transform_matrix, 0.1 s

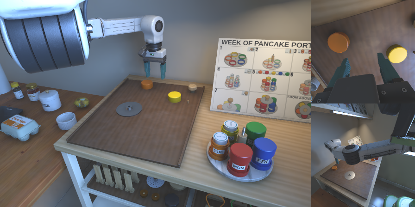R 915 40 100, 0 0 -100, -6 -100 0, 66. Base. Camera 51 -287 531, 79 31 -54, 33 -94 -5
matrix: 0.998 -0.058 -0.004 0.915 -0.058 -0.998 -0.004 0.040 -0.004 0.004 -1.000 0.100; gripper: 0.066
base: 0.000 0.000 0.000

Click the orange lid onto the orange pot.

matrix: 1.000 -0.006 0.001 0.940 -0.006 -1.000 0.003 0.080 0.001 -0.003 -1.000 0.075
